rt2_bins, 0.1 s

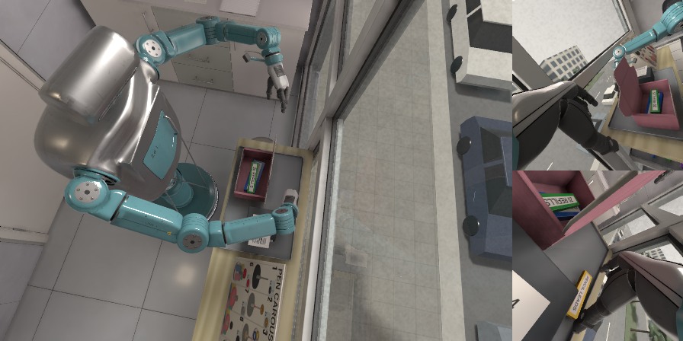R 640 -82 51, 29 0 -96, 1 100 0, 71, tips 15 -12 123, 16 106 124, 6 43 74. L 504 248 229, 5 -36 -93, -66 69 -30, 53, tips 15 0 124, 15 -93 126, 6 -43 74. Base. Camera 513 -334 1082, -4 33 -94, 98 18 3

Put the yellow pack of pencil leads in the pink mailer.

0 128 128 125 127 128 131 67 128 128 128 128 128 128 128 128 128 128 128 128 128 128 128 115 128 128 128 128 128 128 128 128 128 128 128 128
